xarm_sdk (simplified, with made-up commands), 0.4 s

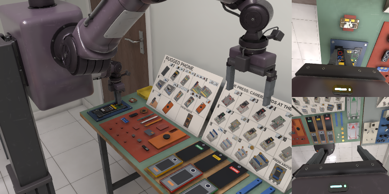R 426 -446 453, 0 0 -100, 0 -100 0, 110. L 491 457 27, 0 -1 -100, 1 -100 1, 20. Base. Camera -194 -896 838, 48 74 -47, 82 -57 -6
right.set_servo_cartesian([425.7, -446.1, 452.8, -179.9, 0.1, 0.0])
right.set_gripper_position(850)
left.set_servo_cartesian([491.2, 457.2, 27.0, 179.7, 0.1, 0.3])
left.set_gripper_position(153)
base.move(0.0, 0.0, 0.0)

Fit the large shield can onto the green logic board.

right.set_servo_cartesian([425.9, -445.7, 452.8, -179.9, 0.1, 0.0])
left.set_servo_cartesian([488.8, 449.2, 40.7, 179.7, 0.2, 0.3])
left.set_gripper_position(230)
base.move(0.0, 0.2, 0.0)
